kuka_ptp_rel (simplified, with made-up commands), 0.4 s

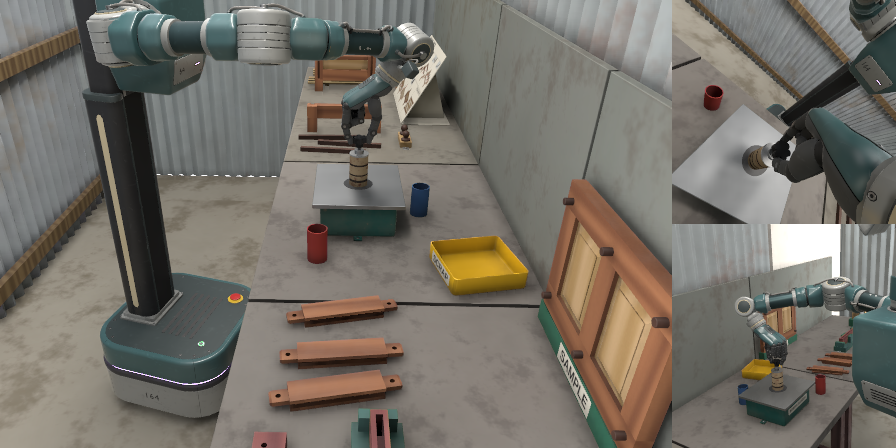R joints 96 9 -104 56 119 -115 -152, 545 -35 198, 0 0 -100, -94 -34 0, 12, tips 15 28 124, 15 66 126, 6 45 63, -10 43 56, -22 42 51. Torso joints 577. Base. Camera 827 -1179 634, -24 84 -48, 96 29 1

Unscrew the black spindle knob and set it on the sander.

PTP_REL {A1 1.47, A2 0.08, A3 -0.99, A4 0.25, A5 1.84, A6 -0.09, A7 0.39}
GRIP(0.0)
SET_thumb({thumb_x 0.0, thumb_y -1.5, thumb_z 0.5})
SET_index({index_x -0.4, index_y 1.5, index_z 0.5})
SET_torso({t1 1.3})
